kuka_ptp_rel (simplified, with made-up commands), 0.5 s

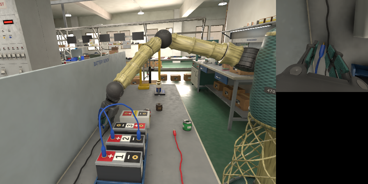R joints 112 33 41 81 -91 -58 6, 933 -354 45, 27 -30 -91, -61 68 -41, 32. Torso joints 621. Base. Camera 993 426 460, -31 -90 -29, -94 33 -4

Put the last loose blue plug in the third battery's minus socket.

PTP_REL {A1 -0.14, A2 -0.11, A3 0.06, A4 -0.30, A5 0.19, A6 -0.08, A7 -0.20}
GRIP(0.0)
